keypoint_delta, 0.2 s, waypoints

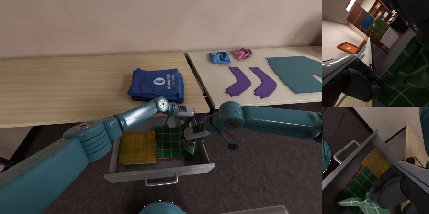R 139 509 245, 13 98 13, -99 13 3, 0, tips 13 46 121, 19 55 125, 4 54 124. L 148 537 380, 30 94 18, -94 32 -11, 0, tips 16 -44 122, 19 -58 125, 4 -53 124. Base. Head -6 49. Camera 1330, 0 75 66, 100 0 0

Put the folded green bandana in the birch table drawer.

R497500500498500500498500500t504518491i501483493m500493497 L497500500498500500498500500t502481490i501519492m500505498 B500500500
